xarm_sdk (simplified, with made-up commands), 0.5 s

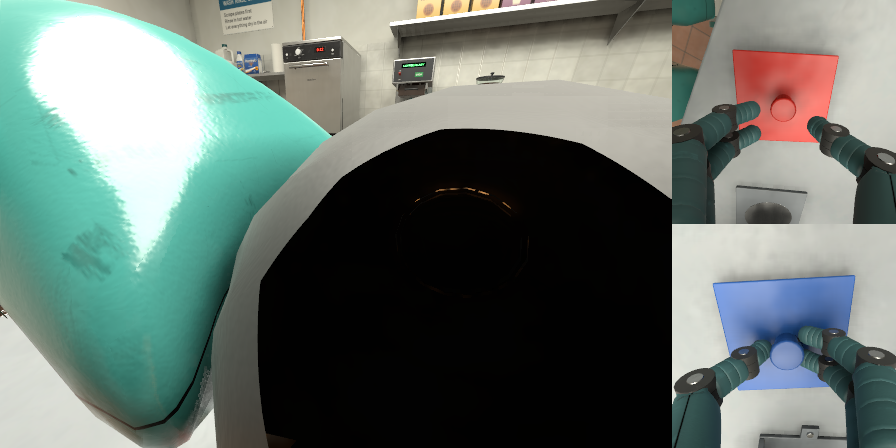R 470 -336 31, 0 0 -100, -97 23 0, 21, tips 0 -19 145, 12 20 146, -12 19 147. L 233 -20 74, 0 0 -100, 99 13 0, 39, tips 0 29 145, 12 -28 147, -12 -28 147. Base. Head 0 23. Camera 201 0 340, 92 0 -39, 0 -100 0
right.set_servo_cartesian([470.5, -335.8, 31.2, 179.9, 0.1, -103.1])
right.set_gripper_position(141)
right.move_thumb(0.0, -18.8, 145.5)
right.move_index(11.5, 20.1, 146.3)
right.move_middle(-11.5, 18.5, 146.6)
left.set_servo_cartesian([233.3, -19.7, 74.0, 179.9, 0.2, 97.6])
left.set_gripper_position(266)
left.move_thumb(0.0, 28.8, 145.3)
left.move_index(11.5, -27.9, 146.7)
left.move_middle(-11.5, -27.6, 146.8)
base.move(0.0, 0.0, 0.0)
head.move(0.0, 22.8)

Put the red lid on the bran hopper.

right.set_servo_cartesian([470.9, -335.2, 59.8, 179.9, 0.1, -103.1])
right.set_gripper_position(113)
right.move_thumb(0.0, -18.2, 145.7)
right.move_index(11.5, 12.5, 146.5)
right.move_middle(-11.5, 16.7, 146.3)
left.set_servo_cartesian([233.3, -19.7, 73.9, 179.9, 0.2, 97.6])
left.set_gripper_position(265)
left.move_thumb(0.0, 28.7, 145.6)
left.move_index(11.5, -28.0, 147.0)
left.move_middle(-11.5, -27.9, 146.8)
base.move(0.1, 0.1, 0.0)
